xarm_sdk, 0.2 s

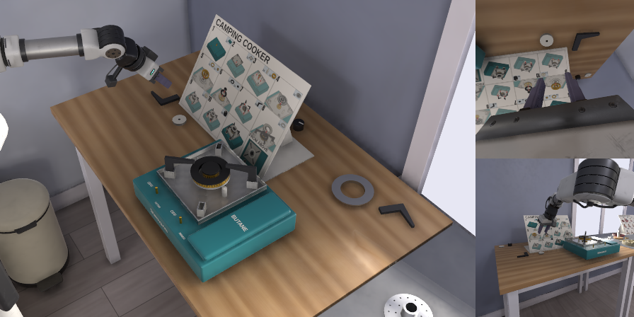R 871 -75 170, 54 -23 -81, 40 92 0, 40. Base. Camera -215 -754 1089, 66 28 -70, 38 -93 -1
arm.set_servo_cartesian([871.1, -74.9, 169.6, 179.6, 36.3, 156.1])
arm.set_gripper_position(311)
base.move(0.0, 0.0, 0.0)

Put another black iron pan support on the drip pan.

arm.set_servo_cartesian([920.1, -49.1, 164.3, 179.7, 35.2, 150.0])
base.move(0.2, -0.1, 0.0)
